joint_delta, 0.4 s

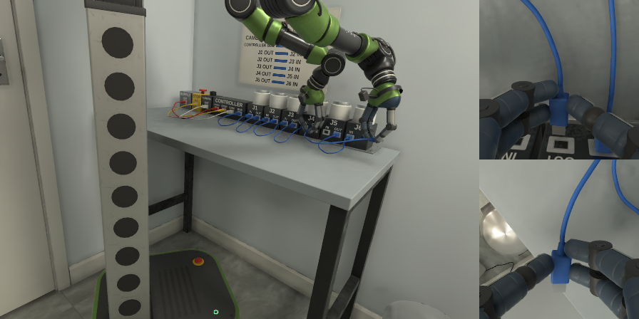R joints -7 19 60 -40 -85 -80, 566 -232 899, -1 0 -100, -5 100 0, 9, tips 0 -12 144, 12 13 146, -12 14 146. L joints -33 26 44 -20 -100 -29, 500 -6 870, 8 -6 -100, -43 90 -9, 8, tips 0 14 144, 12 -9 146, -12 -13 146. Torso joints 828. Base. Camera -99 -835 1062, 36 88 -32, 93 -35 8

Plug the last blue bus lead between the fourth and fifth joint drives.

R501500501502503498491t500508497i500494498m500491497 L502503492500507503492t500487495i500511495m500511496 B500500500
